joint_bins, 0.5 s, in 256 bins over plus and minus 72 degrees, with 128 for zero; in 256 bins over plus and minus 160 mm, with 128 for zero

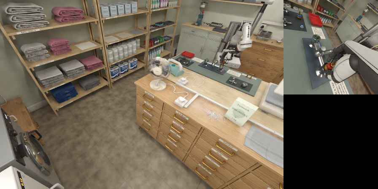R joints 2 31 73 -70 139 100, 577 -102 985, 2 -2 -100, -91 -41 -1, 35, tips 22 39 177, 34 95 178, 9 95 178, -14 57 94, -31 56 85. Torso joints 436. Base. Camera 2167 -426 1662, -69 -29 -66, -40 91 2

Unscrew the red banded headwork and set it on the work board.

145 137 114 157 148 185 65 128 128 128 128 128 128 128 128 128 128 128 128 128 128 128 128 128 128 128
